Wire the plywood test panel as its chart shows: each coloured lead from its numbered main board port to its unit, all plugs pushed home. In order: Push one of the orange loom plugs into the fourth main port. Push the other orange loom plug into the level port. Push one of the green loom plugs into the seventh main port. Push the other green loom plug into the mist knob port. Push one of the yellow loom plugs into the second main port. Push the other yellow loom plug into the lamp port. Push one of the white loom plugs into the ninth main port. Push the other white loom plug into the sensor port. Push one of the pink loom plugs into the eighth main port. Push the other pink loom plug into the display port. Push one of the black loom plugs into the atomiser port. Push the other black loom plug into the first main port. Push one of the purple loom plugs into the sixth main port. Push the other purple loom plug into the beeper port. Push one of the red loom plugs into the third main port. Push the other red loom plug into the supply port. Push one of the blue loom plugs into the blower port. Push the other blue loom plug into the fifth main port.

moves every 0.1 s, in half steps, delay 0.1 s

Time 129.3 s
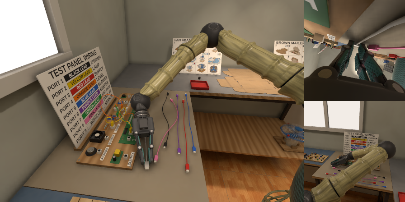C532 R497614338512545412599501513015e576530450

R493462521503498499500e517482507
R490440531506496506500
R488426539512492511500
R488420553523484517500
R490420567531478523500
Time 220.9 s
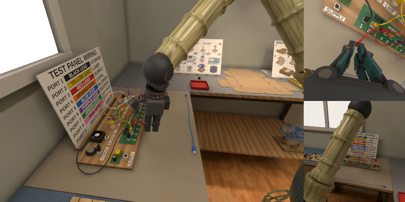C532 R500595356487598513497487599011e589471405

R450520433486516531500
R454530455491512522500
R461534479493506514500
R471532496496502507500
R481520501498502504500
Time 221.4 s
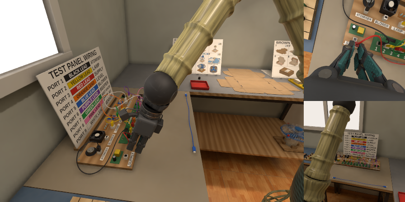C532 R488601340466594505512499599011e583468386

R490512502
R497508501
hold
R500502500
hold
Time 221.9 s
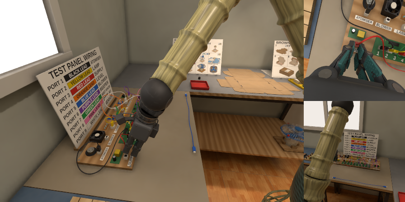C532 R485605340464593504513500599011e580469384

hold
hold
R500508500
R498514499
R498514499
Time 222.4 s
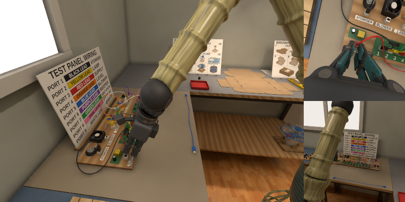C532 R485606340464593504513500599011e580469384

R500510500
R503512499e493504496
R501516498e491506495
R502520501e489506492
R502522501e488508493
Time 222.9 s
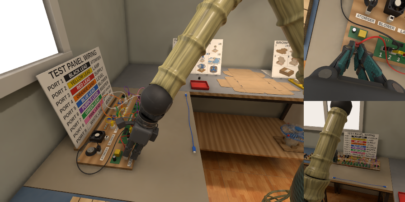C532 R485609340463593504513500599011e578470382

R500520500e487510500
Re490510506
R502504501
R502496501
hold
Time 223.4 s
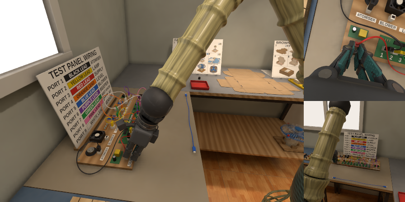C532 R485610340463593505513500599011e577470380

R502496501
hold
hold
R502498501
R502500501502500501510
R502502501502500501507
